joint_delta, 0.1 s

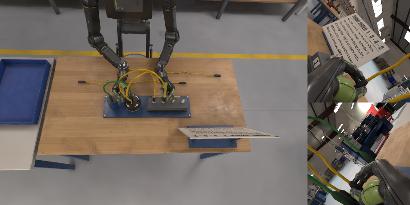R joints 18 5 -44 86 110 47 -7, 587 -18 133, 84 55 1, 55 -84 1, 10, tips 20 35 124, 24 61 126, 6 60 126, -10 43 56, -22 42 51. L joints 6 14 -20 96 113 35 -10, 585 216 132, 92 -38 2, -38 -92 -2, 10, tips 18 -34 124, 25 -60 126, 8 -60 126, -10 -43 56, -22 -42 51. Torso joints 466. Base. Camera 1005 89 1111, -37 6 -93, 1 100 6

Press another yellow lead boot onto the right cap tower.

R498500498490503497503490t499527488i497483493m500485492r500499500l500499500 L498499498488501497503490t500472488i497516494m498515492r500501501l501500500 B500500500
